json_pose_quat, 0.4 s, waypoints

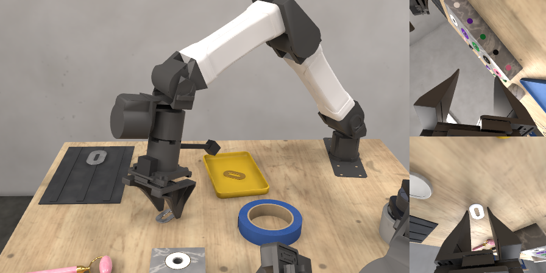R 428 -26 13, 13 23 -97, -87 50 0, 39. L 276 334 118, 87 -25 -42, -9 76 -64, 75. Camera 296 692 504, 8 -90 -42, -100 -9 0
{"right": {"position": [0.428, -0.026, 0.013], "rotation": [0.113, -0.496, 0.859, 0.066], "gripper": 0.039}, "left": {"position": [0.276, 0.334, 0.118], "rotation": [0.464, -0.209, 0.816, -0.274], "gripper": 0.075}}

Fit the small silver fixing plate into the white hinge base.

{"right": {"rotation": [0.113, -0.496, 0.858, 0.065], "gripper": 0.034}}
